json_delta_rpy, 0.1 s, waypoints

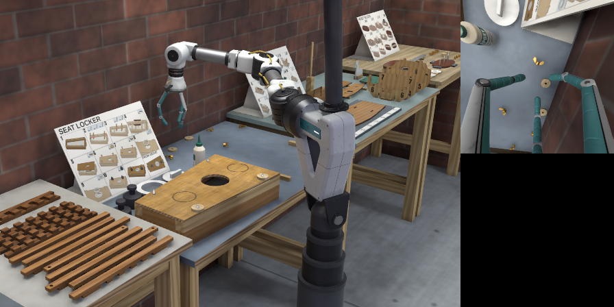R 243 -797 150, 3 -4 -100, 26 -97 4, 60, tips 0 -37 200, 32 18 199, -31 19 199. Base. Camera 995 1454 971, -38 -85 -37, -92 40 1

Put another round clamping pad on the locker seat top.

{"arm": {"position": {"x": -7.3, "y": -69.3, "z": -88.8}, "rotation": {"roll": -0.9, "pitch": -0.1, "yaw": 0.4}, "thumb": {"thumb_x": 0.0, "thumb_y": 1.0, "thumb_z": 0.1}, "index": {"index_x": 0.3, "index_y": 0.0, "index_z": 0.0}, "middle": {"middle_x": 0.1, "middle_y": -0.2, "middle_z": 0.0}}, "base": {"forward": 0.0, "left": 0.3, "turn_left": 0.0}}
